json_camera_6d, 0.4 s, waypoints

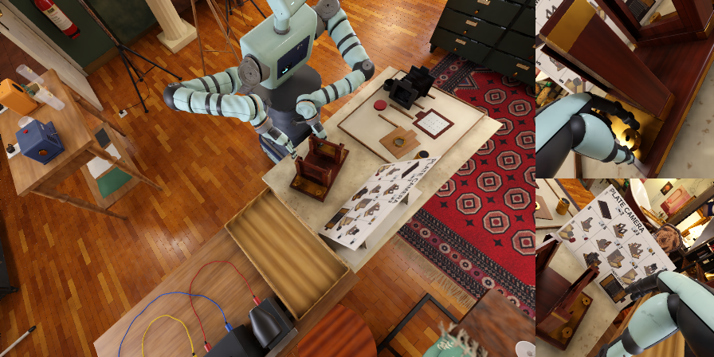R 57 -109 870, 20 40 89, 75 52 -40, 81, tips 13 -10 103, 18 89 104, 3 90 105. L 247 -173 1136, 20 39 90, -62 -66 43, 4, tips 0 -28 105, 25 -53 106, 6 -37 59. Base. Camera 1037, -20 -40 -89
{"right": {"position": [0.057, -0.109, 0.870], "rotation": [0.629, -0.752, 0.198, 0.751, 0.523, -0.403], "gripper": 0.081, "thumb": [0.013, -0.010, 0.103], "index": [0.018, 0.089, 0.104], "middle": [0.003, 0.090, 0.105]}, "left": {"position": [0.247, -0.173, 1.136], "rotation": [-0.758, 0.642, -0.112, -0.620, -0.658, 0.429], "gripper": 0.004, "thumb": [0.000, -0.028, 0.105], "index": [0.025, -0.053, 0.106], "middle": [0.006, -0.037, 0.059]}, "base": [0.000, 0.000, 0.000]}

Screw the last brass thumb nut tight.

{"right": {"position": [0.058, -0.109, 0.870], "rotation": [0.629, -0.751, 0.199, 0.751, 0.523, -0.402], "gripper": 0.081, "thumb": [0.013, -0.010, 0.103], "index": [0.018, 0.089, 0.104], "middle": [0.003, 0.090, 0.105]}, "left": {"position": [0.248, -0.173, 1.136], "rotation": [-0.759, 0.642, -0.112, -0.619, -0.658, 0.429], "gripper": 0.016, "thumb": [0.012, -0.020, 0.104], "index": [0.014, -0.062, 0.106], "middle": [0.006, -0.037, 0.059]}, "base": [0.000, 0.000, 0.000]}
